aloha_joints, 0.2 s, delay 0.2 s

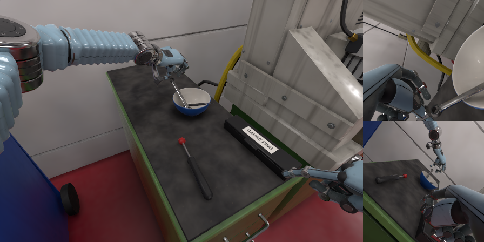R joints -5 69 21 138 86 -55 -14, 413 -202 110, 12 1 -99, 64 76 9, 0, tips 34 119 86, 32 167 127, 6 63 69, -9 58 63, -21 58 57. L joints 97 62 -97 68 76 -21 2, 800 262 124, 29 38 -88, -85 53 -5, 39, tips 16 -61 127, 26 -117 127, 7 -117 127, -9 -64 71, -20 -60 63. Torso joints 281. Camera 166 25 464, 72 22 -66, 30 -96 0
[1.700, 1.086, -1.696, 1.182, 1.330, -0.365, 0.038, 0.36, 0.016, -0.061, 0.127, 0.026, -0.117, 0.127, 0.007, -0.117, 0.127, -0.009, -0.064, 0.071, -0.020, -0.060, 0.063, -0.079, 1.209, 0.358, 2.416, 1.507, -0.955, -0.241, 0.00, 0.034, 0.119, 0.086, 0.032, 0.167, 0.127, 0.006, 0.063, 0.069, -0.009, 0.058, 0.063, -0.021, 0.058, 0.057, 0.281]

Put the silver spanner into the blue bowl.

[1.684, 1.314, -1.562, 1.615, 0.769, -0.507, 0.530, 0.59, 0.016, -0.048, 0.128, 0.026, -0.129, 0.128, 0.007, -0.130, 0.128, -0.009, -0.063, 0.071, -0.020, -0.061, 0.063, -0.078, 1.210, 0.356, 2.417, 1.506, -0.955, -0.240, 0.00, 0.034, 0.119, 0.086, 0.032, 0.166, 0.128, 0.006, 0.062, 0.069, -0.010, 0.058, 0.063, -0.021, 0.058, 0.057, 0.281]
